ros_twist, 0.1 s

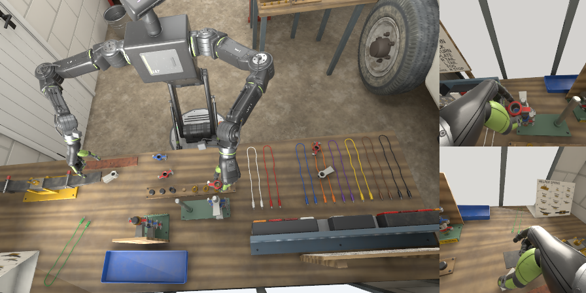R 520 -371 208, 25 36 -90, 83 -56 0, 55, tips 15 -1 124, 15 95 125, 7 43 74, -10 40 66, -21 39 59. L 668 220 287, 16 -43 -89, -94 -34 -1, 14, tips 16 -27 124, 15 -68 125, 7 -45 63, -10 -43 56, -22 -42 51. Base. Camera 908 307 1167, -41 -8 -91, 5 99 -11

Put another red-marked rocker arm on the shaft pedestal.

right_twist: {linear: {x: 0.000, y: 0.000, z: 0.000}, angular: {x: 0.00, y: 0.00, z: 0.00}}
right_gripper: {position: 0.055}
right_thumb: {thumb_x: 0.000, thumb_y: 0.000, thumb_z: 0.000}
right_index: {index_x: 0.000, index_y: 0.000, index_z: 0.000}
right_middle: {middle_x: 0.000, middle_y: 0.000, middle_z: 0.000}
right_ring: {ring_x: 0.000, ring_y: 0.000, ring_z: 0.000}
right_little: {little_x: 0.000, little_y: 0.000, little_z: 0.000}
left_twist: {linear: {x: 0.132, y: -0.054, z: -0.030}, angular: {x: 0.00, y: 0.00, z: 0.17}}
left_gripper: {position: 0.000}
left_thumb: {thumb_x: 0.000, thumb_y: 0.000, thumb_z: 0.000}
left_index: {index_x: 0.000, index_y: 0.000, index_z: 0.000}
left_middle: {middle_x: 0.000, middle_y: 0.000, middle_z: 0.000}
left_ring: {ring_x: 0.000, ring_y: 0.000, ring_z: 0.000}
left_little: {little_x: 0.000, little_y: 0.000, little_z: 0.000}
cmd_vel: {linear: {x: 0.000, y: 0.000}, angular: {z: 0.00}}
